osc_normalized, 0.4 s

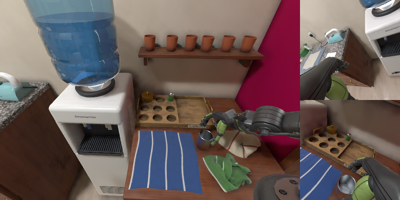R 312 -424 97, 15 31 -94, 91 -41 2, 78, tips 15 0 124, 24 93 125, 6 93 125, -10 40 66, -21 39 60. L 426 283 256, 0 0 -100, -100 0 0, 96, tips 15 12 123, 21 -106 124, 4 -106 125, -13 -107 122, -28 -104 102. Base. Head -28 38. Camera 96 -41 556, 70 -37 -62, -47 -88 0

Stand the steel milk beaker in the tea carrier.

[0.000, 0.002, -0.124, 0.000, 0.000, 0.000, -0.46, 0.000, 0.036, 0.000, 0.000, -0.020, 0.000, 0.000, -0.016, 0.000, 0.001, -0.003, -0.004, -0.002, 0.000, -0.007, 0.000, 0.000, 0.000, 0.000, 0.000, 0.000, -1.00, 0.000, 0.000, 0.000, 0.000, 0.000, 0.000, 0.000, 0.000, 0.000, 0.000, 0.000, 0.000, 0.000, 0.000, 0.000, 0.000, 0.000, 0.000, 0.000, 0.000]
